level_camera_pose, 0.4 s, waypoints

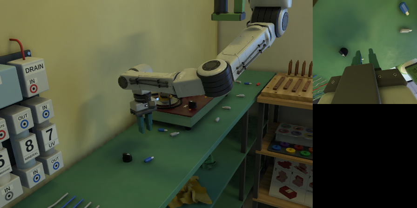R -77 562 1168, 1 100 0, 83 -1 56, 25. Base. Camera 658, -2 37 93, 100 6 0
R481640542501600500583499556025 B500500500

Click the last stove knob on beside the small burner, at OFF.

R463650523500600500547500588025
